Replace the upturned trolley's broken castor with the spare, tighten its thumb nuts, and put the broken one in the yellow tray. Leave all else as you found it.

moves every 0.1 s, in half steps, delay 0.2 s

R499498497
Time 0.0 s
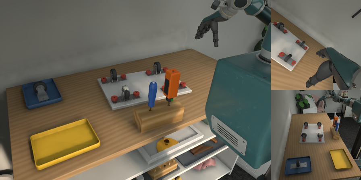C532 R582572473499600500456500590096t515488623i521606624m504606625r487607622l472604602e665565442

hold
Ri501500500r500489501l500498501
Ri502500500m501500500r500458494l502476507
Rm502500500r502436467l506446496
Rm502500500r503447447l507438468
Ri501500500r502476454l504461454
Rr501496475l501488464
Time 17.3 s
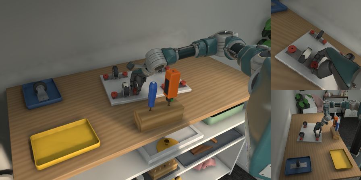C532 R504629456491599496459500591021t516530624i524566625m506566625r490541561l479540555e599572459

R500498500499432502500t499500500m499500500l500500501
R501498498499450502500t499500500i499500500m500501500
R501498498500472500500t499496500i500503500m501505500
R501498496500510500500t499496500i500504500m501506500
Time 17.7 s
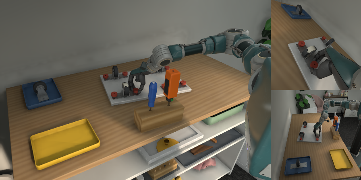C532 R504629456494599492420500560024t518528625i524568626m505567625r490541563l478539557e609569458

R500498496500546500500t499496499i500504499
R500498494500580500500t499498500i500501500m500500499r500500501l500500501
R500498496500604500500t499499500i500499500m500498500r500500502
R498498495502616501500t498499500l500500502e405530501
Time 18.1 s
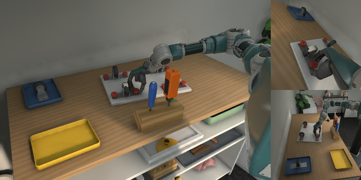C532 R504629456494599492422500563033t517524625i524571626m506572625r490541563l478539557e608569458

R498498495502618501500r500500502
R497498497503620499500t499500500e385530486
R499500497503616497500t500503500i500497500m500497500
R498498495503594497500t500505500i500495500m500495500l501500500e413510480
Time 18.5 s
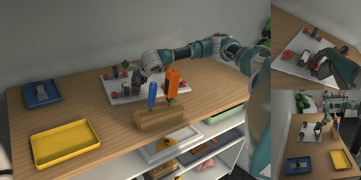C532 R503629456489599498492501600033t515523624i524571625m506571625r490540565l478539559e590575458

R500498496501562498500t500502500i500498500m500498500e444472490
R503496499500498500500t501513496i499494498m500493497r500500499l501500499e493452506
R503496497500438500500t502527490i498487496m500486494r500500497l500500498
R505496498500402500500t503530488i498485495m500484493l501500497
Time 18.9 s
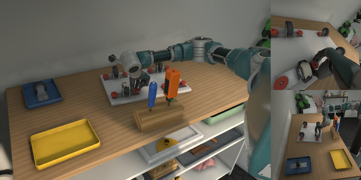C532 R503629456491599506556500583027t515526624i524567626m506569626r490540566l479539559e572576455

R504496500500388500500t502534485i497482494m499482492r500500497
R504496500500382500500t502534484r500500497l501501497
R504496500500382500500t501533485
R506496500500390500500t500529488i498485495m500485494r500500497l500500498
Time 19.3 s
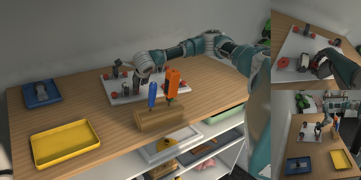C532 R503629456489599499498500600021t518530623i524565625m506567625r490540563l479539557e587570458

R506496502500400500500t498522492i499488497m501488496l500500498
R503496503501422503500t499511497i500494499m501494498r500500499l500500499
R503496503501450503500t500500499i499500500m500499500r500500501l500500501
R502496501499474502500t500499500i499501500m499500500
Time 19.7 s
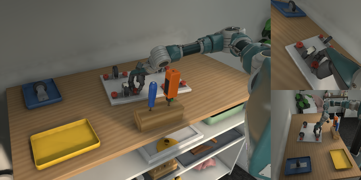C532 R503629456494600492426501567020t518531623i523566625m505567625r491540560l479540554e606567459

Rt500499500i499501500m499501500
R502498501t499499500i500501499m500502499
Rt499498499i500502499m500503499
hold
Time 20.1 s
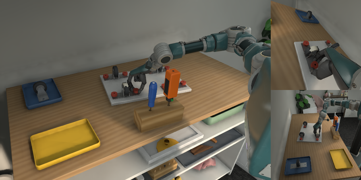C532 R504629456495599491412500548025t519528624i523568625m505568625r491540561l479540555e610566458

R501498498500514500500m500501500
R501498496500538500500m500498500
R500498494503568499500t497500501m501500500r499500505l500500504
R499498493503592499500t498510499i500496500m501496499r499500503l500500503
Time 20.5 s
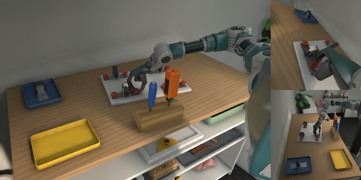C532 R504629457494599491414500551029t518526623i523570625m505571624r491540561l479540555e610566458

R498498495502608501500t498500501i500500501m501500501r500500504l500500504
R498500495500616500500t499495501m501501501r500500502e395520499
R497498497501618498500i500502500
R497498497503618499500t500495501
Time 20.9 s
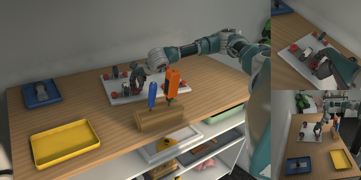C532 R504629456490599495461500592025t515528623i523569625m506568624r490540564l479539558e598570459

R498498495503604499500t500501500i500498500m500498500e403524478
R500498494501582498500t501515497i500492499m499493498r500500499l500500499e428506482
R501498496499538497500t500503500i500499500m500498500r500500501l500499500e464490492
R501498496501486498500t500502500i500499500m500499500r500500501
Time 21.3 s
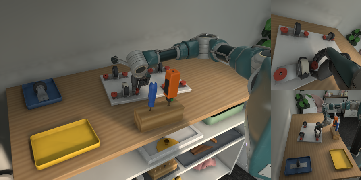C532 R503629456489599505542500591033t515522624i523570625m507570625r490540566l479539560e576575456

R503498497501440498500t502518494i499491497m500490496r500500499l501500499
R504500500498406499500t504536484i498481494m499482492r500500497l501500497e581480519
R504500500498388499500t503532487i498484495m499484494
R502498501500384500500t503533485i498484495m499484494r500500497l501500497
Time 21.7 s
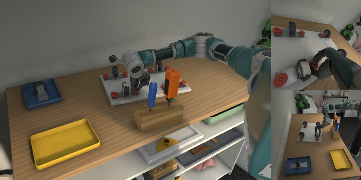C532 R503629456490599504540500592024t515529624i523567625m506567625r490540566l478539559e576573456

R502498501500384500500t503535484i497483494m500484493r500500497
R502498501499388502500t503534484l501501498
R502498501499398502500t501521492i498490497m500490496r500500499l500500499
R502498501499418502500t500504499i500498499m500498499r500500501l500500501
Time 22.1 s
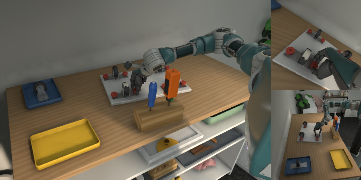C532 R503629456492600496458501591020t516530623i524566625m505566624r490540562l479539556e598568459

R502498501499452502500t500499500i501500500m499500500r500500502
R503498499499504502500t500498500i500501500m500501500
R501498496499550502500t499498500i500501500m500502500
R500500496500586500500t499498500i500502500m500503500
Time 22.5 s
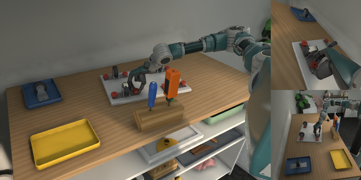C532 R504629456495600491415500553023t517529624i524567625m505567624r490540562l479539556e609566458

R500500496500606500500
R498498495502614501500i500501500
R498498495503616499500t500498500r500500501l500500501e388522494
R498498495501618498500t500498500m501500500r500500502l500500502
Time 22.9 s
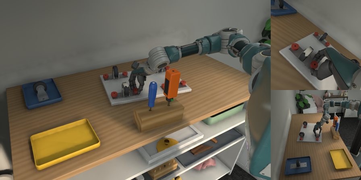C532 R504629456490599494456501590028t516526624i524569625m505570625r490540563l479539556e600569459

R497496497501610498500t499502501i499498501m501498501r500500503l500500503
R500498496501588496500i500497501m501497501e419512481
R500500496501550496500i500496500m501496500e452490490
R501498496501486498500t500508498i500495499m500495499r500501500
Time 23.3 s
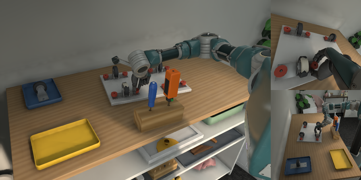C532 R503629456489599503537501593030t516525624i524570625m506570625r490540565l479539558e577575456

R503498499498430499500t502519494i499490497m500490496r500500497l500500498
R504498500497398501500t501517495i498492498l501500497
R504498500500386500500t501518495i498491498m500490497r500500497
R503498499500382500500t500519494r500500497l501501497
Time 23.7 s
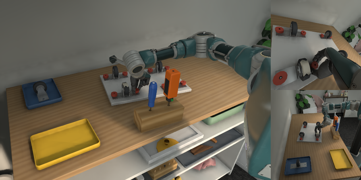C532 R503629456490599503535500594023t516529624i524566625m506567625r490540565l479539559e577572457

R503498499500384500500t500520494i499490498r500500497
R503498499499392502500t499518494i499491497r500500497l500500498
R503498499499400502500t499513496i499493498m500493497l500500498
R502498501499426502500t500505499i499497499m500497499r500501500l500500499
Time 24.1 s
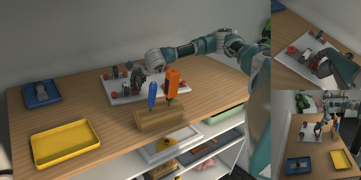C532 R503629456492600495453501588022t516529624i524566625m506567625r491540561l479540555e599569459

R502498501499456502500t501499500i499500500m500499500r500500502l500500501
R502498501499478502500t500499500i500501500m500501500r500500502
Rt500498500i500502500m500502500
Rt499498500i500502500m500503500
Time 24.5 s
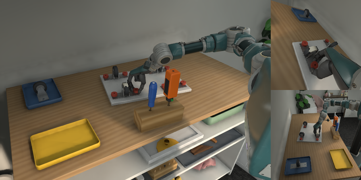C532 R504629456495599491414500551024t517528624i524567625m506567626r491540561l479540554e609567458

Rt499497500i500503500m500503500
R501498498500502500500m500502500
R501498496500520500500r500500501l500500501
R500498496500544500500t499499500r500500502l500500502
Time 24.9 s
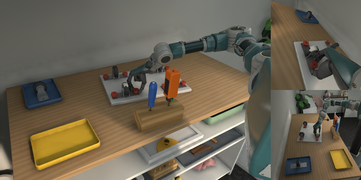C532 R504629456495599491412500548029t517526624i524569626m506570626r491540562l479540555e610567458

R500500494501572498500t499499500m500499500l500499503
R500500494503596499500r500500502
R498498495502610501500r499500502l500500502e410518503
R498496495502616501500
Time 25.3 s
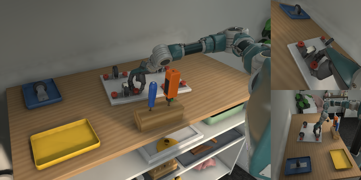C532 R504629456493599492431501572032t516524624i524571626m506571626r491540563l479539557e606568459

R497498497503618499500l500500501e383520490
R498500495501618498500t499501500i500498500m500498500r500500501
R498496495501600498500t500502500
R500498494501574496500t501519495i499490498m499491497r500501499l501500499e436506483
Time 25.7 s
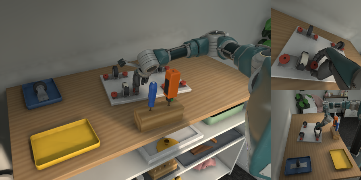C532 R503629456488599500508501600032t515524624i524571626m506570626r490540565l478539559e585572458

R501498496501528498500t500503500i500496500m500496500r500501500l501500500e470484494
R501498498501478498500t501512497i499494498m500493497
R504498500498432499500t503525491i498487496m500485494r500500498l500501498
R503498499498400499500t504536483i498482493m499482491r500500497l501500497
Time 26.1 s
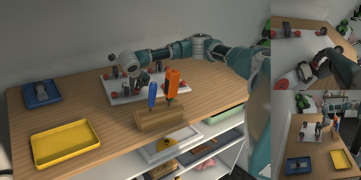C532 R503629456491599506557500582023t515529624i524567625m506568625r490540565l479539559e572573455

R504498500500386500500t503533486i498484495m499484493
R504498500500382500500t502532487m499484494r500500497l501500498
R504498500500386500500t500529488i498485495m500485494r500500497l500500498
R504498500499390502500t499525490i499487496m500487495l500500498
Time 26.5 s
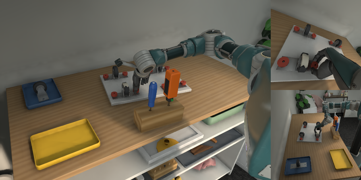C532 R503629456490599499496500600021t517530624i524565625m506566624r490540563l479539556e588570459

R502498501499402502500t499513496i499493498m500493498r500500499l500500499
R502498501499422502500t501500500i499500500m500499500r500500502l500500501
Rt500499500i499501500m500501500r500500502
R503498499499514502500t500499500i500501500
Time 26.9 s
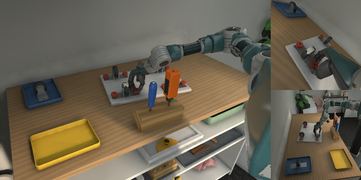C532 R504629456494600492425500567021t518530624i524566625m506566625r490540560l479539554e607567459

R501500496500558500500t499499500i500502500m500502500
R500500496500590500500t499498500i500502500m500502500
R500498496502608501500t500498500i500502500m500503500e414514504
R498498495503616499500m500501500
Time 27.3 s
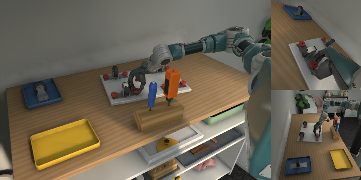C532 R504629456493599492427500569026t518527624i524569625m506568625r490540562l479539556e607568458

R497496497503618499500t499497500i500499500r500500501l501500501
R498500495501618498500t498498500i500499500r500500502l500500502
R498500495501608498500t497503500i500496500m501496500r500500504l500500504
R500498496501584498500t498503500i500499500m501498500e424508480
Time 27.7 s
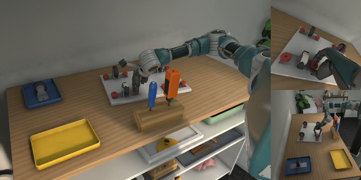C532 R503629456489599500501500600030t518525624i524570625m506570625r490540562l479539556e587572458

R501498496501538498500t501521494i499490497m500490496r500501500l501500500e464484492
R503498497501472498500t504538484i498481494m499482492r500500497l501500497
R505498498500420500500t505541479i497479492m499479490
R506498500500394500500i497479493m499478491r500500497
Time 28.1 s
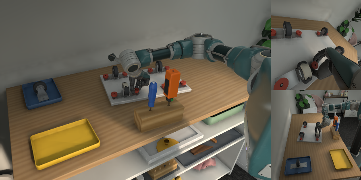C532 R503629456491599506556500583024t515528624i523567625m507568625r490540566l479539559e572573455

R504498500498384499500t502537481i497481493m499480491r500500497l500500498
R504498500498382499500t500533485i498483494m499482493l500500498
R504498501500386500500t498528489i499486496m500486495r500500497l500501498
R504498501502394501500t496521492i499489497m501489496r500500497l500501498
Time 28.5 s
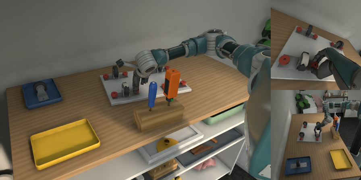C532 R503629456490599498489501599020t519531623i523565625m505566624r490540562l479539556e589570459

R504498501499404502500t497514496i499493499m501493498r500500498
R503498503499432502500t499505499i499498499m500497499r500500501l500499500
R503498503501460503500t501500500i499500500m499499500l500499501
R502498501501482503500t501500499i499501499m499501499
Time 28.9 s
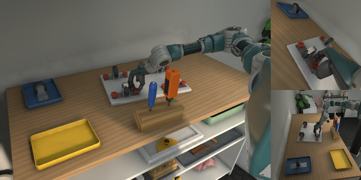C532 R503629456494599492422501563021t518530624i524566625m506567625r491540559l479540553e607567458

Rt500500499i500501500m500502500
R502498501500498500500t499499500i500502500m500503500
Rt499498500i500503500m500503500
Rt499498500i500503500m500502500
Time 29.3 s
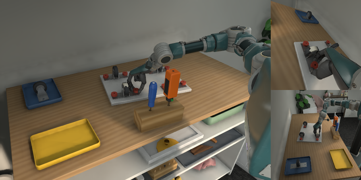C532 R504629456494599491412499548025t520528624i523568625m505568625r491540560l478539554e610566458

R501498498500504500500m500499500
R501500496500524500500t499498500i500499500r500500501l500500501
R500500494500550500500t498497500m501499500r500500502l500500503
R500498494500578500500t497498500i500499500m501501500r500501503l500500504
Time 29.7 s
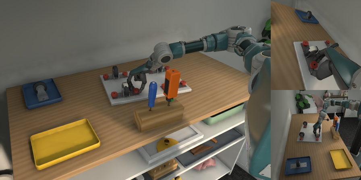C532 R504629457495599491413500549030t519526624i523571625m505570625r491540560l478539554e610566458

R500498494501600498500r499501503
R498498495503612499500t498499501r499500503e406520503
R496498494503618499500l501500501
R497498497503618499500i500501500r500500502l501500501e384520488
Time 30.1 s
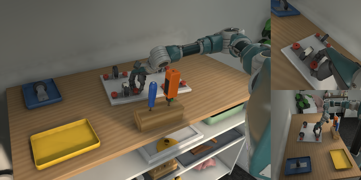C532 R504629456491599494450501586031t516524624i523570625m506570625r490541563l478539558e601569459

R498500495503614499500t500502500i500499500m501499500
R500498496503596499500t500506500i500497501m501496501r500500501l500500501
R500500494501568498500e439500484
R501498496499518497500i500496500m500496500
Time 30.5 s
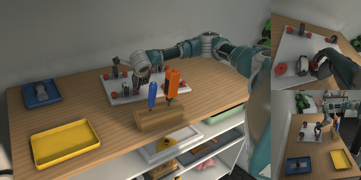C532 R503629456489599503533500595032t515523625i523570625m506570625r490541565l479539559e578574457

R501496498498468499500t500508498i500497499m499496498r500500499l500500499
R504498500500424500500t501517494i499492497m499491496r500500497l501500497
R505498498500396500500t501520493i499492497m500491496
R504498500500386500500t501518494m500492497r500500497
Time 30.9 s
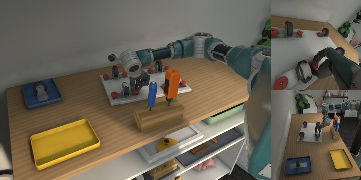C532 R503629456491599505548501587025t516527625i524567626m506567626r490540566l478539560e574573456

R504496500500384500500t501523492i499489497m500489496r500500497l501500497
R504496501500386500500t501526491i498488497m500487495
R502498501499390502500t500524492i498489497m500488496l500500498
R502496501499406502500t500511497i499495499m500495498l500500501
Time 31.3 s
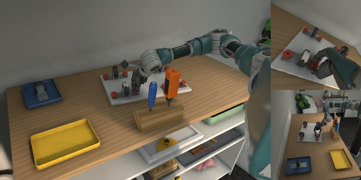C532 R503629456491599497471501596022t517529624i524566625m506566625r490540562l479539556e595569459

R502496501499426502500t500499500i500500499m500501500r500500502
R502498501499472502500t500498500i500501500m500501500
R503498499501524503500t499498500i500501500m500502500r500500501
R501498496500566500500t499498500i500502500m500502500
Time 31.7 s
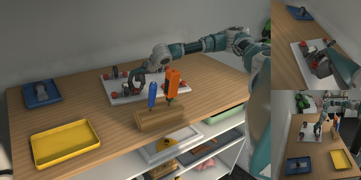C532 R504629456495600491416501555023t518529624i524567625m506567625r490540561l479539556e609567458

R500498496500594500500
R498498495502610501500e414518504
R498498495502616501500t500499500l500500501
R497498497503618499500t499498500r500500502l500500502e387522491
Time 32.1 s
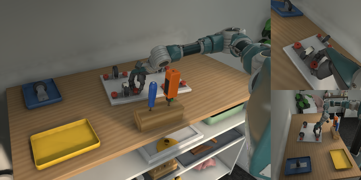C532 R504629456491599493444501583028t517526624i524569625m506569625r490540562l479539556e603569459

R498500495501618498500t498500500i500501500r500500504l500500503
R498498495501602498500t498503500i500497500m500496500
R500500496501578496500e429504482
R501500496501526498500
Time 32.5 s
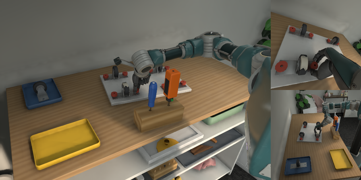C532 R503629456489599503527501596030t516525624i524569625m506570625r490540564l479539558e580574457

R501496496500460500500t501508498i499498500m500496499e526474510
R504498500498412499500t503525491i498490497m500488495r500500497l500500498
R504498500498392499500t503533486i498485495m500483492l501500497
R504498500500384500500t501526491i499489497m500487495r500500497
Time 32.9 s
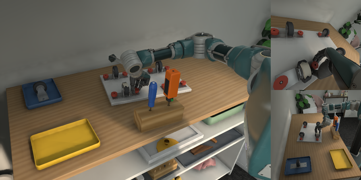C532 R503629456490599505545500589025t515528624i524567625m506568626r490540566l479539559e575572456

R504498501500382500500t501528489i499488496m499486494r500500497l501501497
R502498501500388500500i498487496r500500497
R502498501500396500500t500526490i498488496m500487495l500500498
R502498501499410502500t500515495i499494498m501492497l500500499
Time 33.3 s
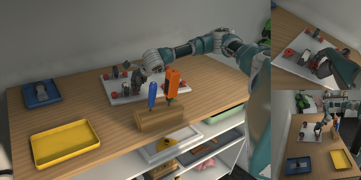C532 R503629456491599496464501593021t516530624i524566625m506566625r490540562l479539556e597568459

R502496501499438502500t500503500i500498500m500498500r500500501l500500501
R502496501499466502500t500499500i500501500m499500500
R500498500499486502500t500498500i500501500m500501500
Ri500502500m500502500
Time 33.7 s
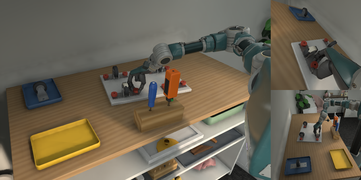C532 R504629456495600491415500553022t517530624i524566625m506567625r490540561l479540554e609566458

Rt499498500i500502500m500503500
Ri500502500
R501498498500506500500i500501500m500501500
R501498496500528500500t500497500i500499500r500500501l500499501
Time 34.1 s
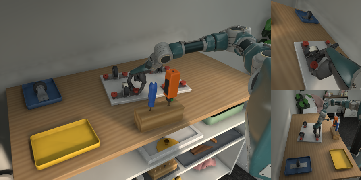C532 R504629456495599491412500548027t517527624i525569625m506569625r490540562l479540556e610566458

R502500494500556500500t499498500i499500500r500500502l500500502
R500500494501584498500t499498500m501500500l500499502
R498498495503602499500i499501500r500500502l500500502
R498498495502612501500r500500502
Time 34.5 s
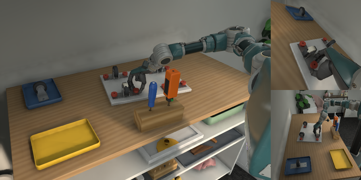C532 R504629456493599492424500565031t516524624i524569625m506570625r490540563l479539556e608567458

R498498495502618501500l501500502e390520495
R497498497503618499500
R497496497503612497500t500503500i500498500m500497500r500500501
R500500494501592498500t500505500i500497500m500495500e418516480
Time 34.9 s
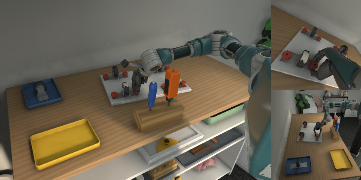C532 R503629456488599499495501600032t515524624i523570625m506570625r490540565l479539559e589571459

R500500494501560498500i500497500e447494487
R501498496501508498500t499500500i500501500m500499500
R503498497499458497500t501511497i500496499m499494497r500501499l500500499
R504498500498418499500t502524491i499490497m499487494r500500497l500500497
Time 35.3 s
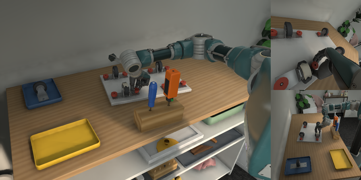C532 R503629456491599506557500582026t515527624i523567625m507568626r490540566l479539560e572574455

R504498500498394499500t503533486i498484495m499483492
R504496500500384500500t503536484i498484495m500482493r500500497
R504496501499382502500i498483494m500482492r500500497l501500498
R504498501499386502500m500481492l501501498
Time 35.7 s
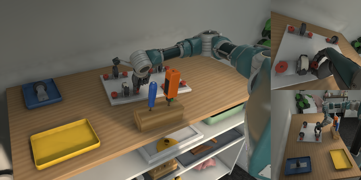C532 R503629456490600500509501600022t517530623i524566624m506566624r491540564l479539557e584571458

R502498501499392502500t500527489i498487496m499486494l500500498
R502496501499410502500t500511497i499495499m499494498r500500501l500500501
R502496501501434503500t500499500i500501500m499500500
R502496501501482503500t500499500i500501500m500501500
